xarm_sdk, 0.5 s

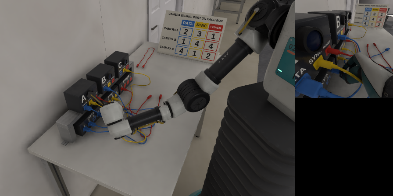R 529 -440 33, 38 -41 -83, -71 -70 1, 0, tips 14 38 124, 16 53 126, 6 44 65, -10 42 58, -22 41 52. Base. Camera 594 328 722, -26 -74 -62, -94 33 1
arm.set_servo_cartesian([528.8, -439.6, 32.8, 179.1, -33.9, -45.2])
arm.set_gripper_position(0)
arm.move_thumb(13.8, 38.1, 124.2)
arm.move_index(16.3, 53.1, 125.9)
arm.move_middle(6.1, 44.2, 65.2)
arm.move_ring(-10.3, 42.2, 58.0)
arm.move_little(-22.0, 41.0, 52.0)
base.move(0.0, 0.0, 0.0)

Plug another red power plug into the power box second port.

arm.set_servo_cartesian([530.3, -441.2, 33.4, 179.1, -34.2, -45.0])
arm.set_gripper_position(94)
arm.move_thumb(14.9, 29.2, 124.2)
arm.move_index(14.7, 65.1, 125.2)
arm.move_middle(6.2, 43.9, 74.7)
arm.move_ring(-10.3, 41.4, 63.8)
arm.move_little(-21.4, 39.8, 58.5)
